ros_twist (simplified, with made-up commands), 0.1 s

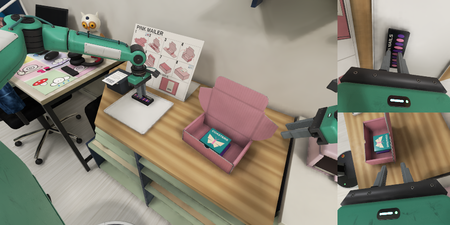R 691 -243 182, 2 63 -78, 100 -5 -2, 36. L 640 366 36, 0 0 -100, -100 -8 0, 17. Base. Camera 201 -178 575, 55 46 -70, 65 -76 1

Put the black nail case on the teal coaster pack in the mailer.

right_twist: {linear: {x: 0.000, y: 0.000, z: 0.000}, angular: {x: 0.00, y: 0.00, z: 0.00}}
right_gripper: {position: 0.036}
left_twist: {linear: {x: -0.001, y: 0.001, z: 0.055}, angular: {x: 0.00, y: 0.00, z: 0.00}}
left_gripper: {position: 0.057}
cmd_vel: {linear: {x: 0.000, y: 0.000}, angular: {z: 0.00}}
